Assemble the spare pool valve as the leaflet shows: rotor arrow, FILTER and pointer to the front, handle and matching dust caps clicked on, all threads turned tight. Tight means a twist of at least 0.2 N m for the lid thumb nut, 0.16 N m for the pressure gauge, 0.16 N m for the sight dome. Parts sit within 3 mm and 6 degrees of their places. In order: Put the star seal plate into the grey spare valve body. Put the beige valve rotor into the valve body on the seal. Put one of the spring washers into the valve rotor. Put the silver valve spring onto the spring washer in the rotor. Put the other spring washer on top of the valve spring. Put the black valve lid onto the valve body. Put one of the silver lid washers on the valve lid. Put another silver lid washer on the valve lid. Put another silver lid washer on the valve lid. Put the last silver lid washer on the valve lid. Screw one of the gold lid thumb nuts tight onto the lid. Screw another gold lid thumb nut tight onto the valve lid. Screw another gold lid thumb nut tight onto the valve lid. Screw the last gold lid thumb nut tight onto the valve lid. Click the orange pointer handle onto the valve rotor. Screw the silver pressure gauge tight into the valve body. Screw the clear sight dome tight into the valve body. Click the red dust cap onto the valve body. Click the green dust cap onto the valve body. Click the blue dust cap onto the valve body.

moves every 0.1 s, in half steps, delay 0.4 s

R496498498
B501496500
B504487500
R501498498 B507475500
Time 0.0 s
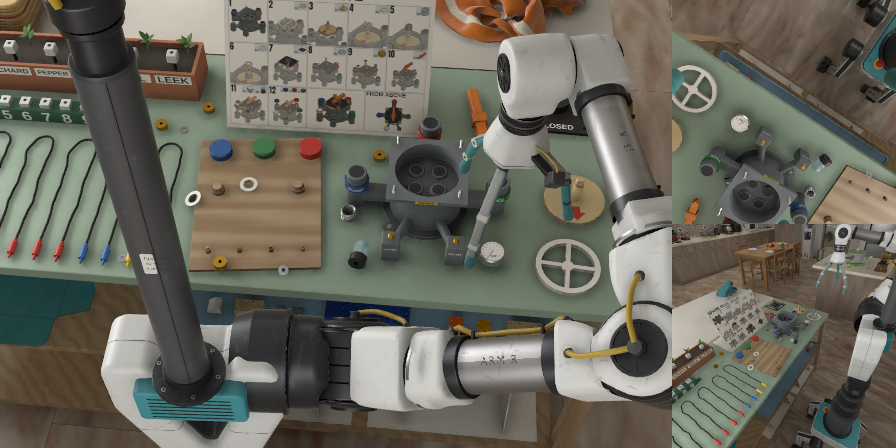C555 R553758432499600499400499504175t500404700i583548700m417548700e574702347

B511462500
B514451500
B516444500
B517440500
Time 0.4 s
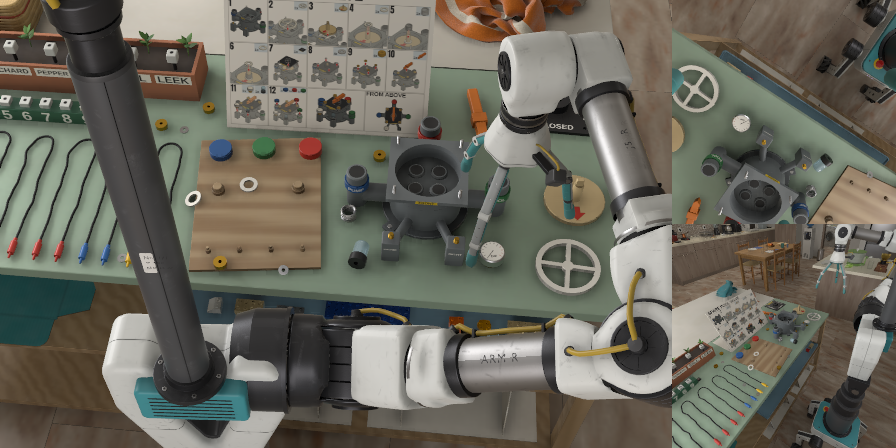C555 R557757434500600499400500504175t500404700i583548700m417548700e579702348

B518440500
B517443500
B516449500
B513456500
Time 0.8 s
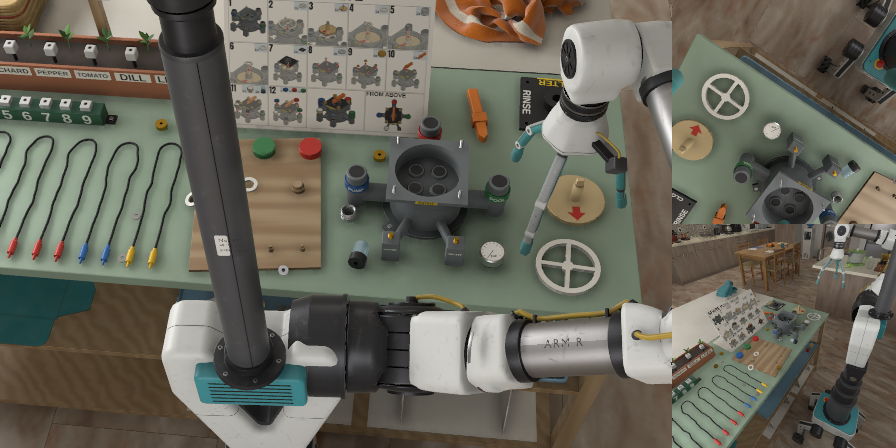C555 R580758439499600499400499504175t500404700i583548700m417548700e602703354

B510466500
B506478500
hold
hold
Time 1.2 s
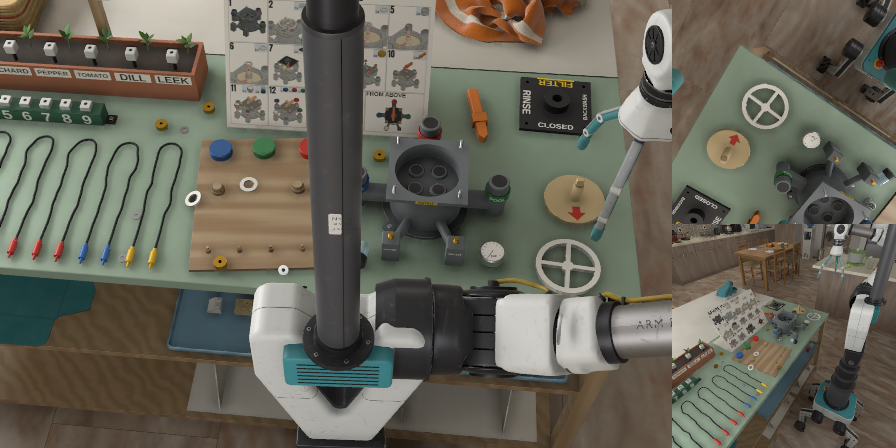C555 R603758444499600499400499504175t500404700i583548700m417548700e623702359

hold
hold
hold
hold
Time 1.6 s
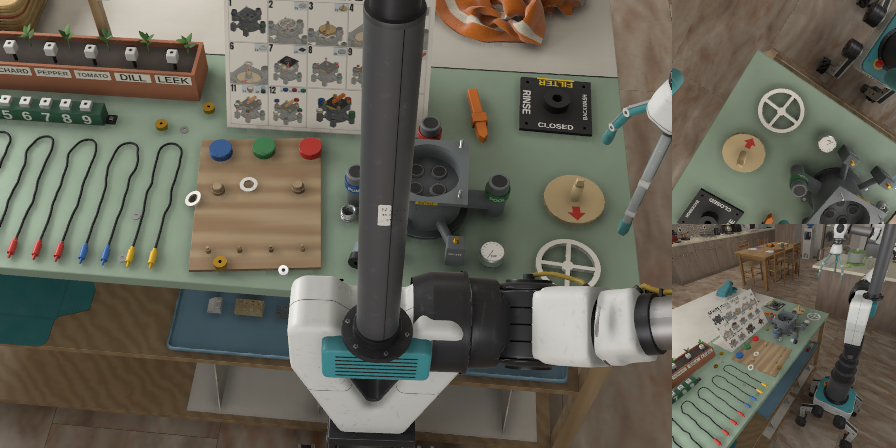C555 R607758445499600499400499504175t500404700i583548700m417548700e628701361

hold
hold
hold
hold
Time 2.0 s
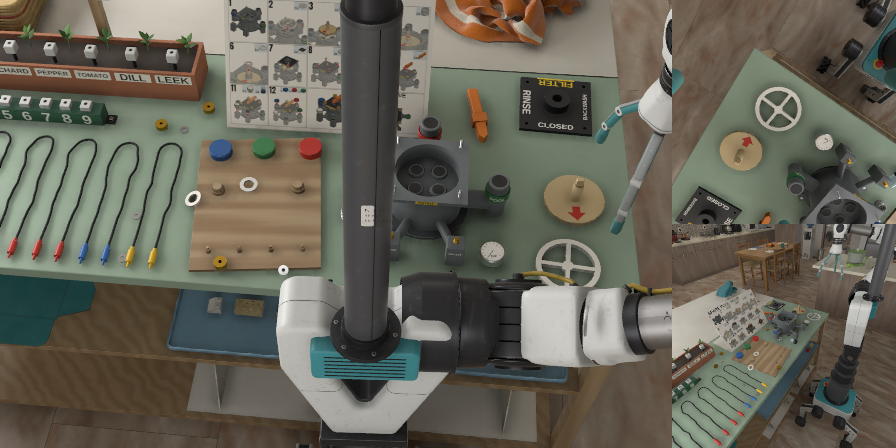C555 R606758445499600499400499504175t500404700i583548700m417548700e628702361

hold
R499498497
R502502496
R507510495501500503500
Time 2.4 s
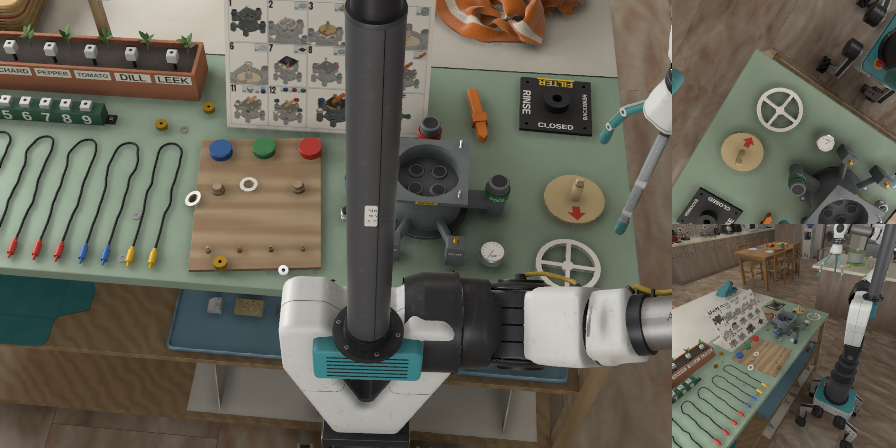C555 R607758445499600499400499504175t500404700i583548700m417548700e629702361

R513520491502498505500
R520530490e530556488
R525540490503496508500e537570489
R526552493503492508500e542582491
R524562496502490510500e544590497
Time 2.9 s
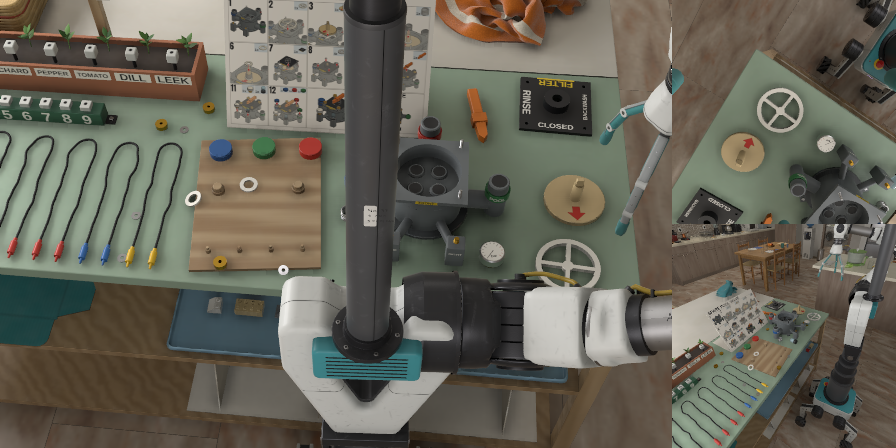C555 R608759445499600499400499504175t500404700i583548700m417548700e630704360

R518572500502486510500e547600505
R511578510502484510500e546606516
R500582518501478507500e544608528
R491584527502474505500e539606543
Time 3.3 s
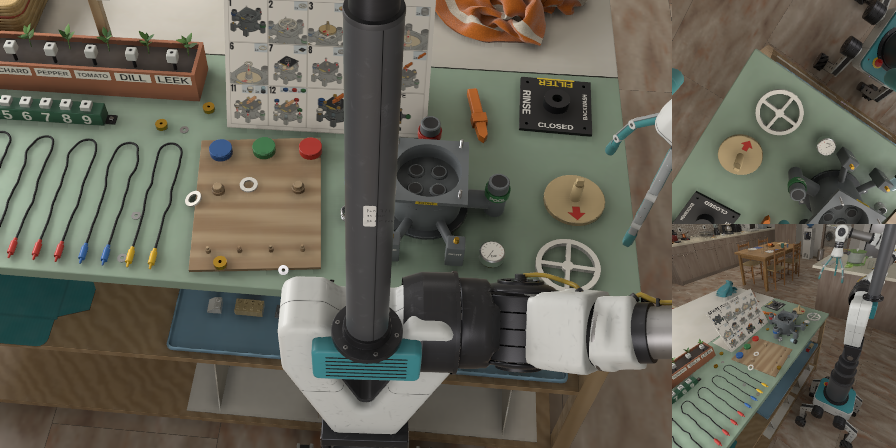C555 R612766444494600501400494501175t500404700i583548700m417548700e636716358

R481580535501470503500e535598552
R471574541502468501500e529590563
R465566545501466498500e523576571
R460558550503466495500e518566578
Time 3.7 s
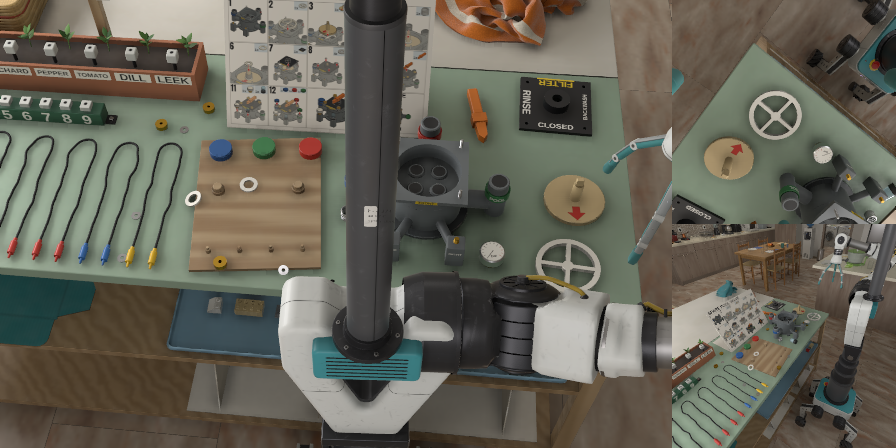C555 R614781446487599501401488489175t500404700i583548700m417548700e643733363

R458550551502464492500e513550579
R458540549503466488500e509534578
R460530545502468487500e503524571
R465520541504472487500
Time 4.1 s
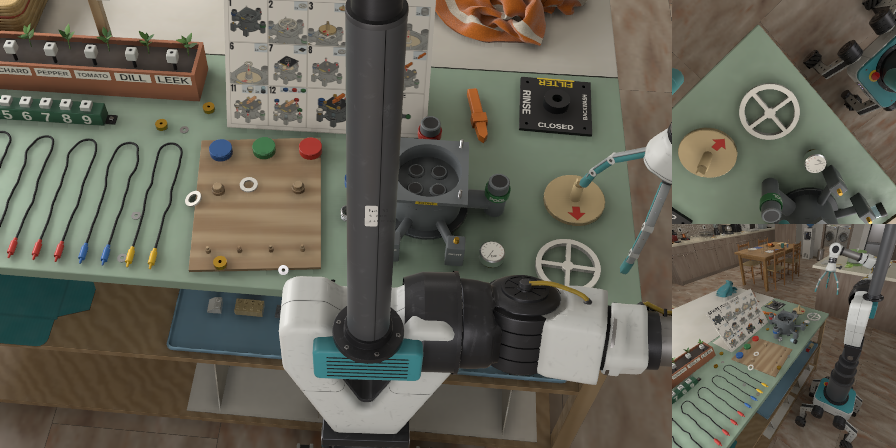C555 R610792452487599499405487473175t500404700i583548700m417548700e648747375

R470514534503476488500
R475510528503480488500
R481504522502484492500
R487502514501490494500
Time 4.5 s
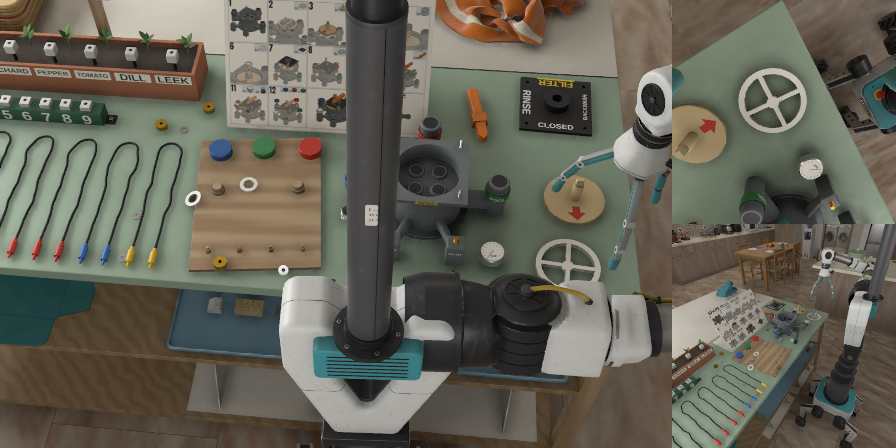C555 R604799461493600499411493455175t500404700i583548700m417548700e649753388

R492498507502494496500
hold
hold
hold
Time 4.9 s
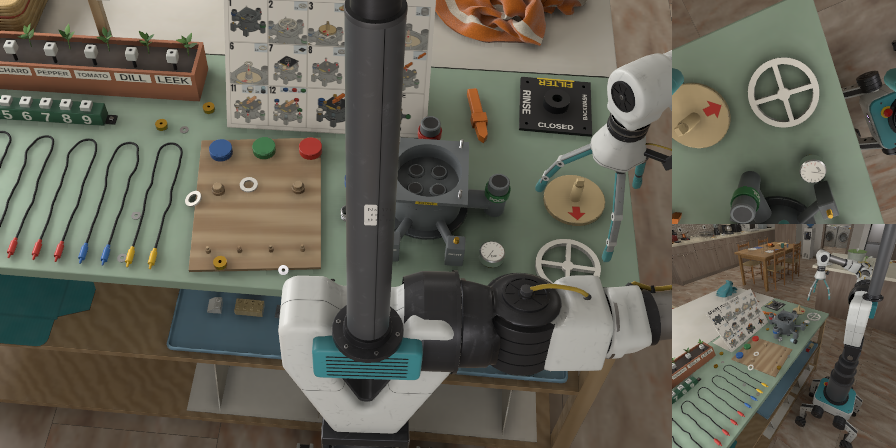C555 R601801466499600499417499445175t500404700i583548700m417548700e648754396

hold
hold
R497498496
R495496496
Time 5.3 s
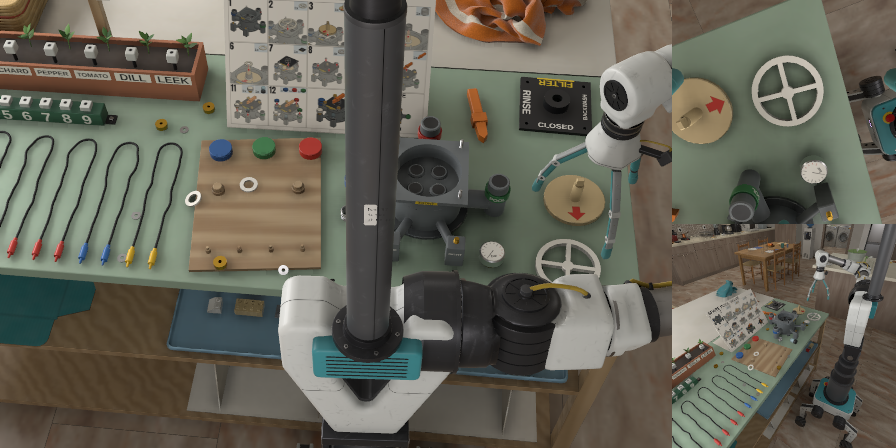C555 R600801466500600500418500443175t500404700i583548700m417548700e648755397

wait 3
R497520496t500501500i499499500m501499500
R497548496t500507500i494497500m506497500
R499584497t500512500i490494500m510494500
R498608499t500511500i490495500m510495500
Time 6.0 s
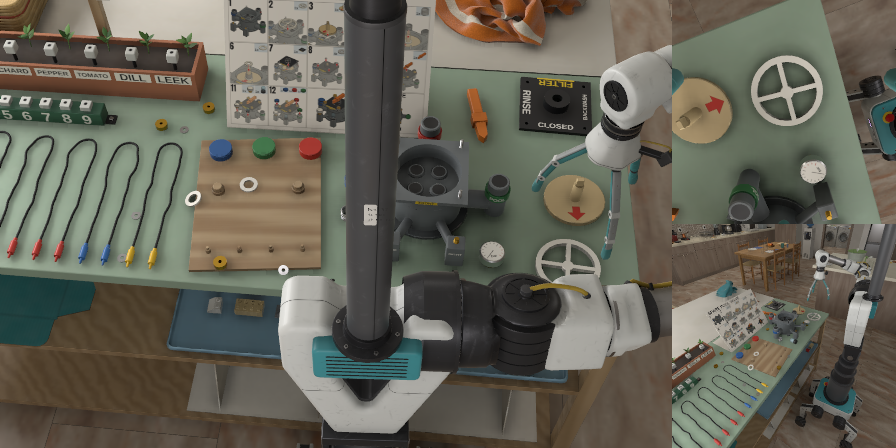C555 R600801466500600500418500443175t500404700i583548700m417548700e648755397

R498624499t500511500i491495500m509495500
R496628498t500511500i490495500m509495500
R497618496t500511500i491494500m509494500
R497602496t500511500i491494500m509494500
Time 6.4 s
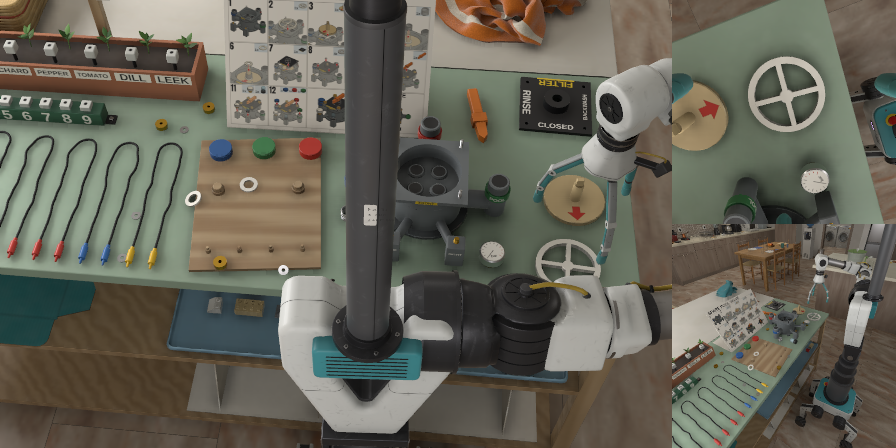C555 R600812466500600500418500443156t500416700i573542700m427542700e648755394

R499580497t500511500i491494500m509494500
R498560499t500511500i490495500m510495500
R496538498t500511500i490495500m510495500
Rt500511500i490495500m510495500
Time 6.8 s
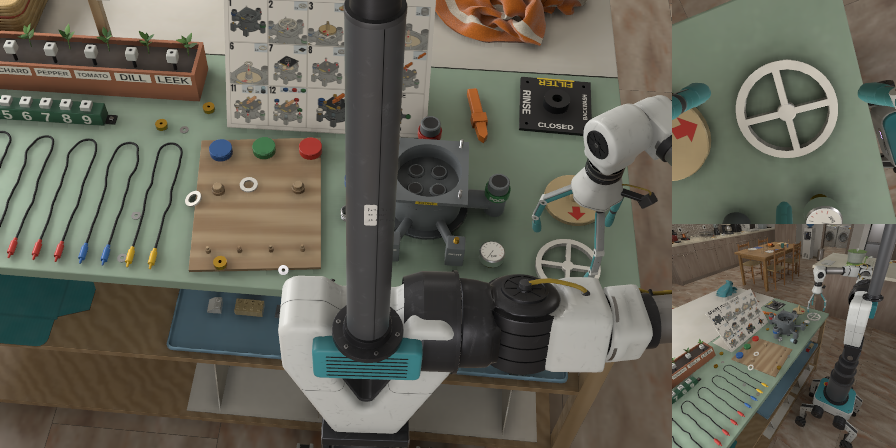C555 R600833466500600499418500443128t500430700i561535700m438535700e648757392

Rt500511500i490494500m510494500
Rt500512500i490494500m510494500
Rt500512500i490494500m510494500
Rt500512500i490494500m510494500
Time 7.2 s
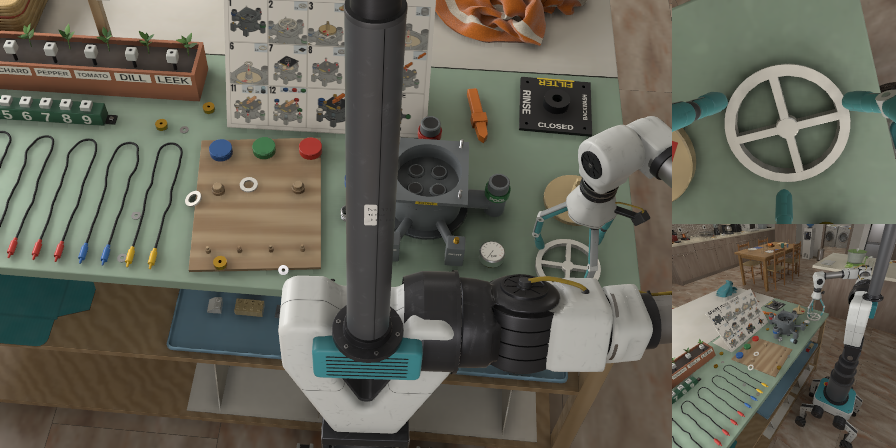C555 R600841466500600500418500443100t500445700i549528700m451529700e648758392

Rt500512500i490494500m510494500
Rt500512500i489494500m511494500
Rt500506500i490494500m510494500
Rt500505500i495497500m505497500
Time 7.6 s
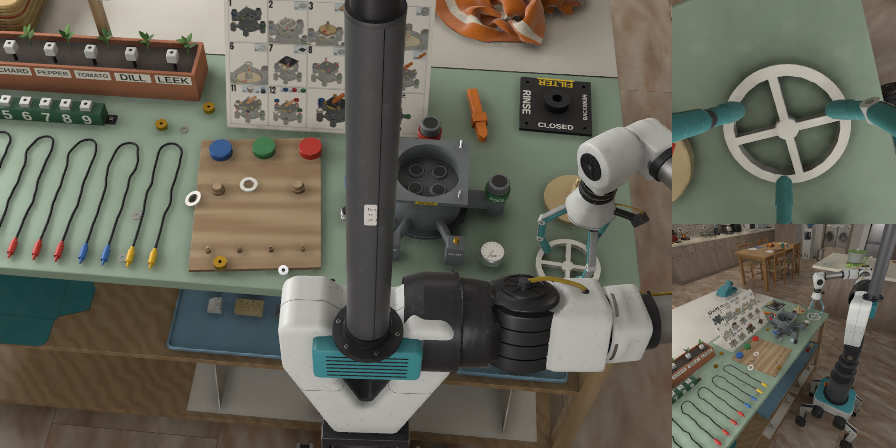C555 R600841466500600500418500443069t500461700i536521700m464521700e648758392

Rt500503499i498499499m502499499
R500500500t500512497i488493496m512493496
R500502500t500501500i499499500m502499500
R502506501
